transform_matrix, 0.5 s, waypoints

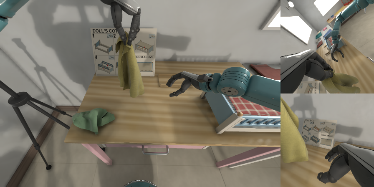R 520 -140 932, 0 65 -76, 100 0 0, 50, tips 15 14 124, 21 79 125, 4 80 125. L 531 37 1144, 0 0 -100, -17 98 0, 0, tips 14 -39 125, 21 -49 125, 3 -46 125. Base. Head 0 49. Camera 172 0 1297, 66 0 -75, 0 -100 0
right matrix: -0.002 1.000 -0.001 0.520 0.764 0.002 0.645 -0.140 0.645 0.000 -0.764 0.932; gripper: 0.050; thumb: 0.015 0.014 0.124; index: 0.021 0.079 0.125; middle: 0.004 0.080 0.125
left matrix: -0.985 -0.174 0.004 0.531 -0.174 0.985 0.001 0.037 -0.004 0.000 -1.000 1.144; gripper: 0.000; thumb: 0.014 -0.039 0.125; index: 0.021 -0.049 0.125; middle: 0.003 -0.046 0.125
base: 0.000 0.000 0.000
head: -0.001 0.849

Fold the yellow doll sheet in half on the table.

left thumb: 0.020 -0.077 0.105; index: 0.018 -0.024 0.112; middle: 0.006 -0.034 0.118
